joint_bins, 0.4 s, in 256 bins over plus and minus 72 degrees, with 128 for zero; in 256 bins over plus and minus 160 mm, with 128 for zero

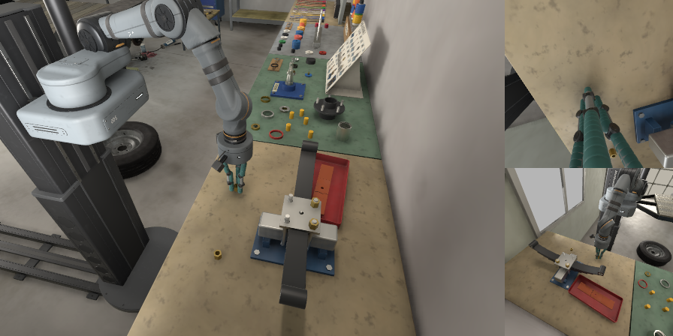R joints -87 103 65 88 -8 31 -138, 466 45 25, 0 0 -100, 90 43 0, 17. Torso joints 886. Base. Camera 633 -539 669, -14 72 -68, 98 21 2

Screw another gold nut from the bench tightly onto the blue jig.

146 115 116 119 122 153 111 19 127 128 128 128
